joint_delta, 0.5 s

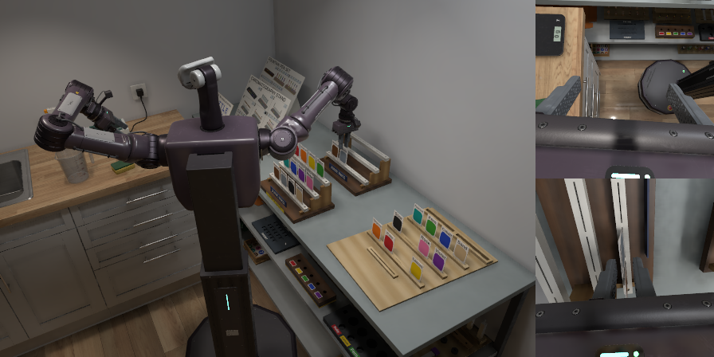R joints -46 136 3 76 -43 44 90, 500 -519 144, -3 5 -100, -43 90 6, 20. L joints 43 131 -35 118 -54 66 50, 334 380 359, 22 -60 -77, -94 -35 0, 110. Torso joints 778. Base. Camera -1214 -172 1162, 82 0 -57, -3 -100 -5

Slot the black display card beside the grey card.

R757421310666454421426500 L497499502498500501500500 B500500500
